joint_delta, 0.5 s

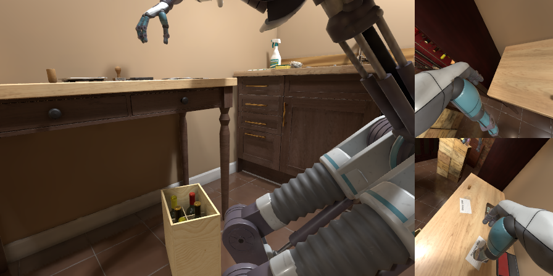R joints 67 119 -38 95 -34 62 121, 516 -688 1047, 1 0 -100, 81 59 1, 80, tips 21 10 154, 30 110 156, 6 112 154. L joints 137 22 -75 95 67 -97 69, 788 -61 1116, 0 0 -100, -100 0 0, 119, tips 22 14 152, 30 -130 154, 6 -130 154. Torso joints 287. Camera 181 429 863, 9 -96 -26, -100 -9 -3

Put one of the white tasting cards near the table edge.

R383349679356438725296507t500494499i500503499m500500500 L500501501501501499500500
